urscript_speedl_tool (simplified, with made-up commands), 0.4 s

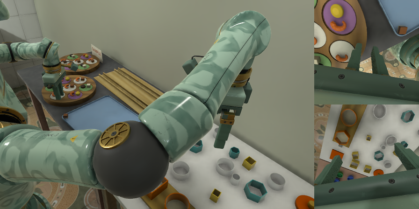R 158 339 392, 0 100 -1, 13 1 99, 110. L -401 566 813, 0 100 0, -4 0 -100, 21. Base. Camera 634, 3 59 81, 100 -5 0

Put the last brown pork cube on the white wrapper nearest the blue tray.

right: speedl(in_tool([0.000, 0.000, 0.000, 0.00, 0.00, 0.00]), a=5)
right: rq_move(0)
left: speedl(in_tool([0.090, 0.158, 0.053, 0.00, 0.00, -0.48]), a=5)
left: rq_move(206)
set_base([0.000, 0.000, 0.000])
